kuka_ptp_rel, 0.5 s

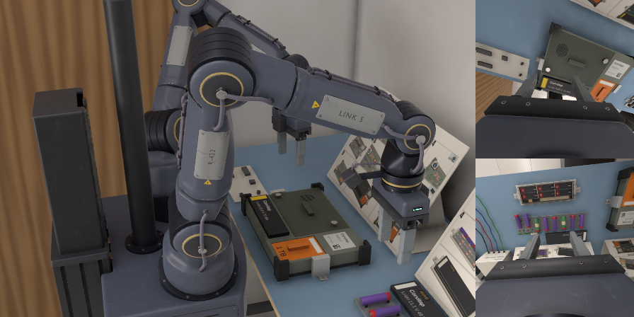R joints 8 4 -4 105 -21 68 -5, 375 -341 242, 0 0 -100, 0 100 0, 60. L joints 38 26 62 119 -46 66 -118, 367 178 172, 0 0 -100, 24 -97 0, 70. Torso joints 538. Base. Camera -84 -1099 845, 21 87 -45, 97 -25 -3

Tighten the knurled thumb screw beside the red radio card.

R: PTP_REL {A1 -0.01, A2 0.07, A3 0.01, A4 -0.04, A5 0.00, A6 0.00, A7 0.02}
L: PTP_REL {A1 6.22, A2 -4.45, A3 2.38, A4 0.88, A5 3.31, A6 -0.61, A7 -5.93}
